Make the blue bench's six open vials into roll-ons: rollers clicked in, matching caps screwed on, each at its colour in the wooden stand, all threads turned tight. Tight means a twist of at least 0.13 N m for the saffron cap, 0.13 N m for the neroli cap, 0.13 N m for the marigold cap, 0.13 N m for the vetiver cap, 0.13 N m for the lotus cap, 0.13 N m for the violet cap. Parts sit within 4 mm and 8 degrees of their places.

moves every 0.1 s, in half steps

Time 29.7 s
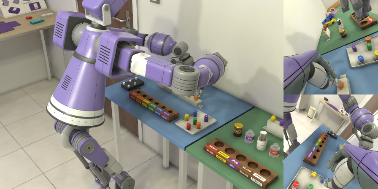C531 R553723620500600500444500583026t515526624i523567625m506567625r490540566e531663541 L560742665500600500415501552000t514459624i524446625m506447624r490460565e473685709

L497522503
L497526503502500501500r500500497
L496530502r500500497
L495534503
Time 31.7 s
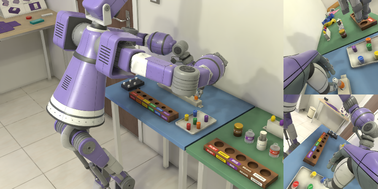C531 R554723620500600500444500583026t515526624i523567625m506567625r490540566e531663541 L560740665500600500415500552021t515471624i524435625m506435625r490460566e473685710

L470472517
L445486535
L424498549e436498572
L410504556e424498574
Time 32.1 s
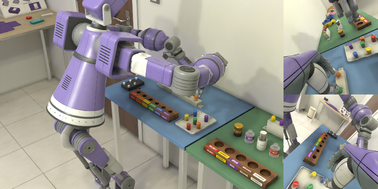C531 R554723620500600500444500583026t515526624i523567625m506567625r490540566e531663541 L548737673501600500415501552022t515472624i523434625m506434625r490460566e465684720

L403506558e415498572
L403508558
L403508558
L406506558
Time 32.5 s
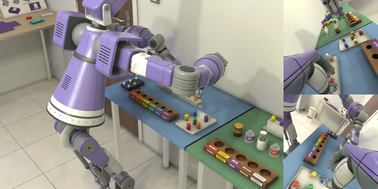C531 R554723620500600500444500583026t515526624i523567625m506567625r490540566e531663541 L528738685501600500414501552022t515472624i523434625m506434625r490460566e446684734

L405508556
L406506558
L406508558e401482530
L406508558
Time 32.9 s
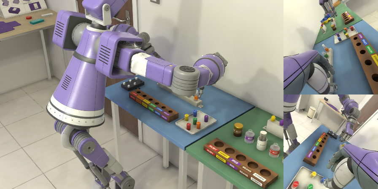C531 R554723620500600500444500583026t515526624i523567625m506567625r490540566e531663541 L509739697501600500415501552022t515472624i523434625m506434625r490460566e425682742

L405506559
L406506558
L406508558
L406512558
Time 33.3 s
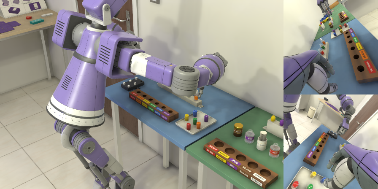C531 R554723620500600500444500583026t515526624i523567625m506567625r490540566e531663541 L490741709501600500415501552022t515472624i523434625m506434625r490460566e403678744

L421522549
L438538537
L465542521
L484538510
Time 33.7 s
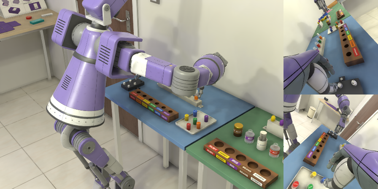C531 R553723620500600500444500583026t515526624i523567625m506567625r490540566e531663541 L478748715501600500415501552022t515472624i523434625m506434625r490460566e390676741

L496524502
L500510500
hold
hold
L500508500
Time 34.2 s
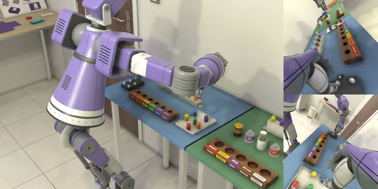C531 R554723620500600500444500583026t515526624i523567625m506567625r490540566e531663541 L478750716500600500415500552022t515472624i523434625m506434625r490460566e390677741

L500518500
L500528500
L500530500e512506502
L500528500
